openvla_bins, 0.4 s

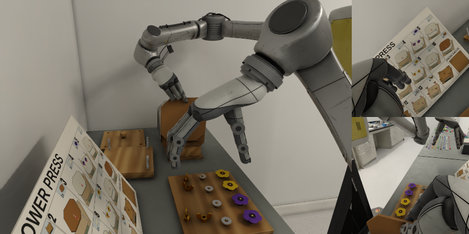R 30 -65 827, 55 75 38, 19 33 -93, 0, tips 17 44 134, 18 58 135, 7 47 73, -11 44 65. L 61 68 402, -1 94 33, 100 0 5, 104, tips 9 10 133, 25 -112 135, 6 -113 135, -11 -113 131. Base. Camera 454, 2 -94 -33

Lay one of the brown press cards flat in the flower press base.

96 69 93 131 121 131 0 128 128 128 128 128 128 128 128 124 128 129 126 128 128 128 128 128 128 255 128 128 128 128 128 128 128 128 128 128 128 128 128 128 128
